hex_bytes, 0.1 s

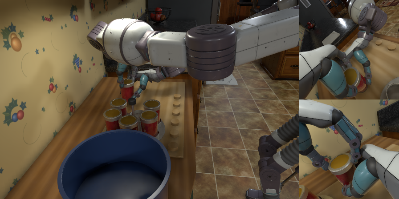R -118 485 902, -60 60 -53, -65 1 76, 58, tips 20 18 153, 29 97 155, 5 97 155. L -121 414 900, -2 100 -2, -44 -3 -90, 59, tips 22 -17 153, 34 -96 154, 9 -96 154. Base. Camera 551, -2 50 87, 100 4 0

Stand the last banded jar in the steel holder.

800800800800800800A2A8008008008008008008008008008058008018147FE983A32800800800800800800800800800800800800
